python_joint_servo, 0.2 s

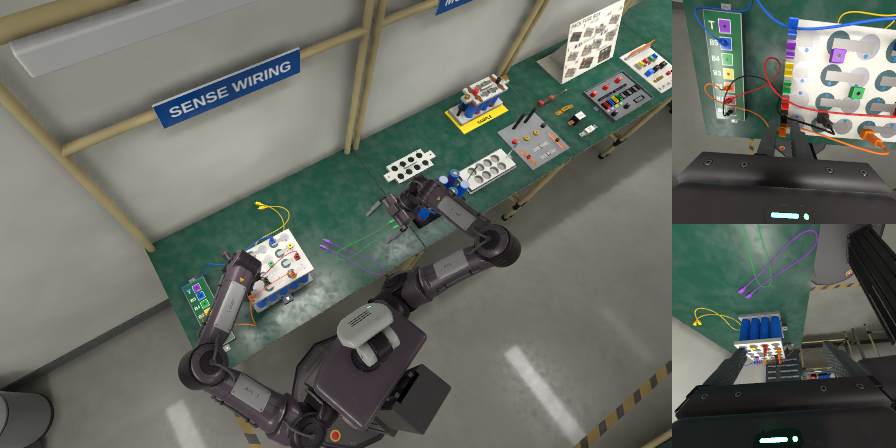R joints 32 147 -62 122 -19 68 46, 268 -420 286, 23 63 -74, -94 34 0, 110. L joints 119 11 -116 90 -71 29 -32, 495 25 214, 0 0 -100, -32 -95 0, 18. Torso joints 673. Base. Camera 91 188 1560, 21 -37 -91, -78 -62 7
right.servo_j([0.559, 2.557, -1.082, 2.134, -0.328, 1.178, 0.800])
right.gripper.move(0.110)
left.servo_j([2.085, 0.199, -2.018, 1.569, -1.235, 0.499, -0.559])
left.gripper.move(0.018)
torso.move(0.673)
base.move(0.000, 0.000, 0.000)

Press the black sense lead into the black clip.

right.servo_j([0.558, 2.556, -1.082, 2.134, -0.328, 1.178, 0.800])
left.servo_j([2.085, 0.200, -2.019, 1.570, -1.235, 0.498, -0.561])
